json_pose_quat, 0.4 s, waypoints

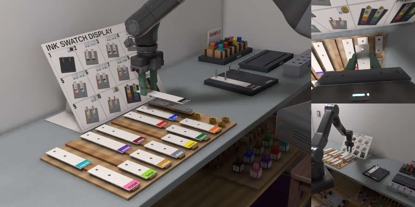R 539 330 93, 0 1 -100, 36 -93 -1, 39. Base. Camera -626 911 566, 82 -43 -37, -48 -88 -4
{"arm": {"position": [0.539, 0.330, 0.093], "rotation": [0.004, -0.983, -0.184, -0.001], "gripper": 0.039}, "base": [0.000, 0.000, 0.000]}

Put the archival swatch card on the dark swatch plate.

{"arm": {"position": [0.586, 0.184, 0.093], "rotation": [0.002, -0.985, -0.172, 0.000], "gripper": 0.029}}
